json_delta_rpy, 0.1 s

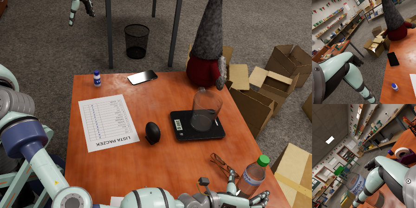R 384 -894 136, 99 -5 -15, -5 -100 -1, 96, tips 15 -12 123, 21 106 124, 4 106 125, -13 107 122. L 522 -28 334, 0 0 -100, -100 0 0, 96, tips 15 12 123, 21 -106 124, 4 -106 125, -13 -107 122. Camera -163 -846 866, 62 37 -70, 58 -81 9

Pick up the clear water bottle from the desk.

{"right": {"position": {"x": 6.4, "y": 0.3, "z": -2.0}, "rotation": {"roll": -0.2, "pitch": 0.0, "yaw": 2.4}}}
